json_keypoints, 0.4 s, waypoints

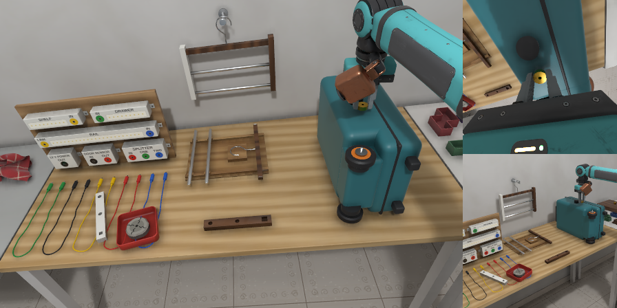R 714 -150 1070, 0 0 -100, -53 -85 0, 24. Camera 160 393 1570, 72 -22 -66, -39 -91 -12
{"arm": {"points": [713.6, -149.7, 1189.5, 725.5, -131.4, 1069.5, 702.1, -168.8, 1069.5]}}

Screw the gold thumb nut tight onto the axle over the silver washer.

{"arm": {"points": [645.2, -95.6, 1188.6, 650.8, -87.5, 1068.6, 640.2, -104.5, 1068.6]}}
